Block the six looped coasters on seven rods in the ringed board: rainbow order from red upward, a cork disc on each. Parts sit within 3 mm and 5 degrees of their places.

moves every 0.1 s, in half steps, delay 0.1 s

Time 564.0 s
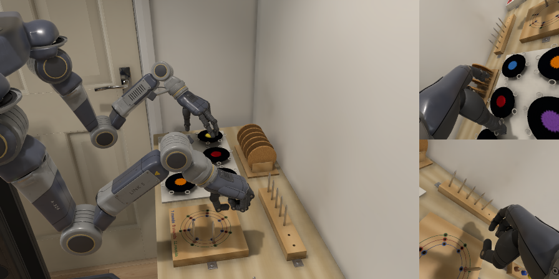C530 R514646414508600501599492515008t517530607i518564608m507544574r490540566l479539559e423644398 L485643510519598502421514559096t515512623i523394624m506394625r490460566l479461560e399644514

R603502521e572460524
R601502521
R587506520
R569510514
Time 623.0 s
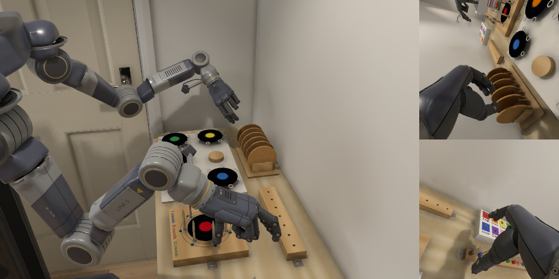C530 R512631375521598498598479492096t516488623i524604625m506606625r490540566l479539560e425643387 L516640527558581491495514599019t515471625i524437625m506437625r491460566l479461559e421622533

L523532514t500494498i500503499m500503499r499500498l500500498
L516520505t500499500i500501500m500501500r499500500l500500499
Lt500496499i499502499m500502499r500500498l500500498
L498498498r500500497l500500498
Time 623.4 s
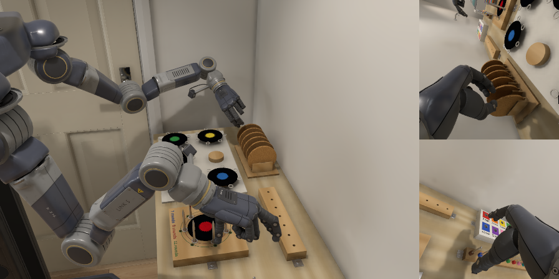C530 R512631375520598498598479492096t516488623i524604625m506606625r490540566l479539560e425643387 L520645529558581491495514599013t515467623i524439625m506439625r490460565l479461558e424620533

Lt500503501i500499501m500499501r500500501l500500501
Lt500500501i500500501m500500501r500500501
Lt500498500i500501500m500501500r500499499l501500499
Lt500501500i500499500m500499500r500500501l501500501
L498498496m500499500
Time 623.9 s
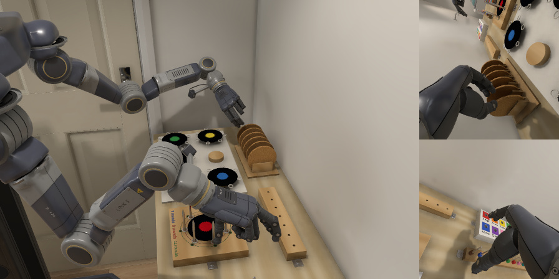C530 R512631375520598498598479492096t516488623i524604625m506606625r490540566l479539560e425643387 L520645529558581492495514599011t515466624i523440625m506439625r490459564l479461558e423620533

Ll500500502
L498498498
hold
hold
L506512503500500498500
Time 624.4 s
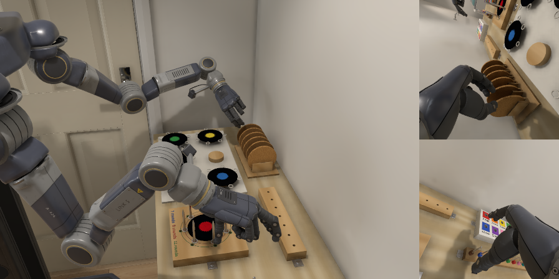C530 R512631375520598498598479492096t516488623i524604625m506606625r490540566l479539560e425643387 L520645529558581492495514599016t515468624i523438625m506438625r490460566l479461560e424620533

L512524503
L514526503498500498500
L514522501t500497500i500504500m500504500
L508514499t500496500i500505500
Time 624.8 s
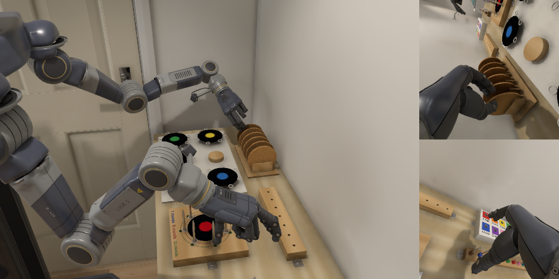C530 R512631375520598498598479492096t516488623i524604625m506606625r490540566l479539560e425643387 L523650530559580491495515599015t515468624i523438625m506438625r490460566l479461560e426618532

L502504500i500505500m500505500
Lt500497500i500506500m500505500
Lt500497500i500506500m500505500
Lt500497500i500506499m500505500
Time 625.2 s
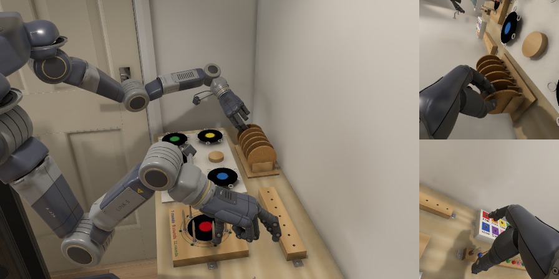C530 R512631375520598498598479492096t516488623i524604625m506606625r490540566l479539560e425643387 L524651530559580491495515599005t515464624i523445626m506445625r490460566l479461560e426618532

Lt499500500i500502499m500501500
Lt500495498i499503498m500501498r500500499l500500499
L498500500t501491497i499504498m500503498r500500497l501500497
Lt501492497
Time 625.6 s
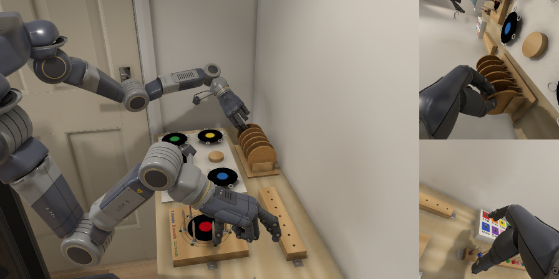C530 R512631375520598498598479492096t516488623i524604625m506606625r490540566l479539560e425643387 L524652530559580491495515599002t515463624i524446625m506446625r490460565l478461559e426618532

Lt501493498i499505499r500500497l501499497
Lr500500497l501500497
Ll500500498
L498496500r500500497l500500498
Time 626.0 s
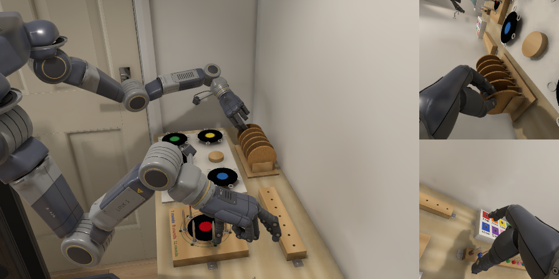C530 R512631375520598498598479492096t516488623i524604625m506606625r490540566l479539560e425643387 L524652530559580491495515599001t515463624i524447626m507447625r490460561l479461555e426618532

L498480500
L496460500r500499497l500499498
L492444497
R496498502 L486436497e497490514
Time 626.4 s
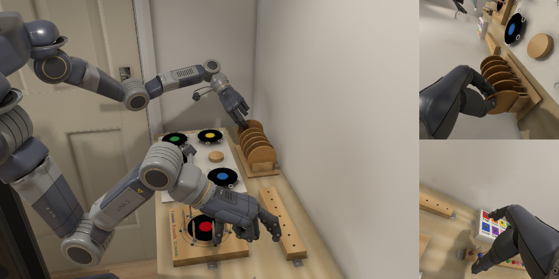C530 R512631376520598498598479492096t516488623i524604625m506606625r490540566l479539560e425643387 L524644530559580491495514599001t515463624i524447626m507447625r490459558l478460553e426617533

R494494520504496500500 L468432495r500499499l500499498e485502517
R492490542510492503500 L451434490
R490484565513488507500 L441444481498500502500
R489480583517486508500 L444454471492500501500r499499499
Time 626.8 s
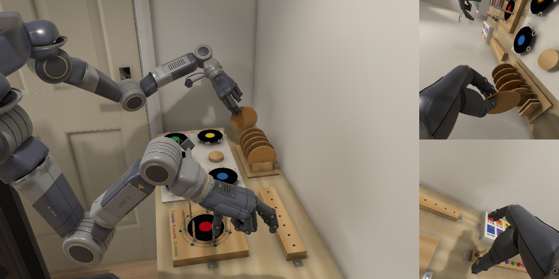C530 R510629384518598505598483496096t516488623i524604625m506606625r490540566l479539560e427642388 L515630527559580491495515599001t515463624i524447626m507447625r490459557l478459551e421620535

R488478595519484508500 L457472466482502500500
R487478599521482510500 L471486465470502501500
R487478599521482510500 L475496460466502503500
R487478599521482510500 L474500454466502503500
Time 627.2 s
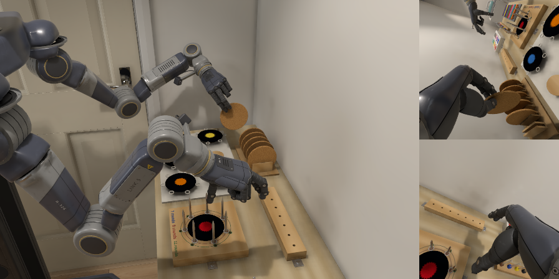C530 R508624407509597522599489507096t516488623i524604625m506606625r490540566l479539560e432640393 L507626519558578475495533594001t515463624i524447626m507447625r490458556l478459551e417627532

R486478597521482510500 L472500449466502501500
R486478597521484508500 L472498449466500501500
R488480597521484508500 L472498449466500503500
R487480599521482508500 L472500449464502501500
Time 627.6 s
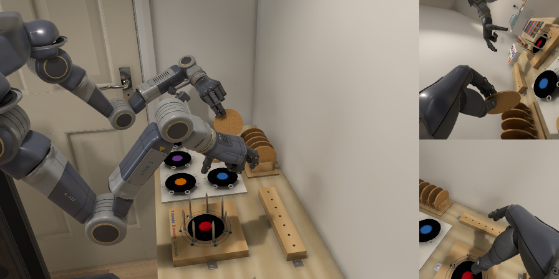C530 R505620430499593537598494518096t516488623i524604625m506606625r490540566l479539560e435637399 L501626507556570456495557582001t515463624i524447626m507447625r489458556l478459551e412635524

R487480599521482510500 L472502449464502501500
R488480595521482510500 L472500449466502503500
R489486583519484508500 L472500447466500503500
R490494569516488505500 L472502447466500501500
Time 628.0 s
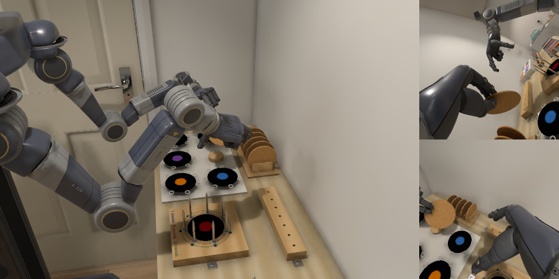C530 R502616451486586550595497531096t516488623i524604625m506606625r490540566l479539560e437634405 L496626495555556438494577564001t515463624i524447626m507447625r489458556l478459551e405642515

R488504565510494503500 L474500452468502501500
R486512565 L476500456472502502500
R486522565 L481502466478500500500
R487526559 L488500477486500501500
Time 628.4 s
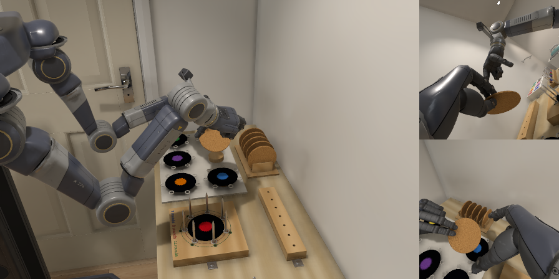C530 R499619466483583553594498534096t516488623i524604625m506606625r490540566l479539560e435634409 L491626486554542427494588546001t515463624i524447626m507447625r489458556l478459551e397646507

R488522549 L493498489492500499500
R491516535 L496500496
R494508518
hold
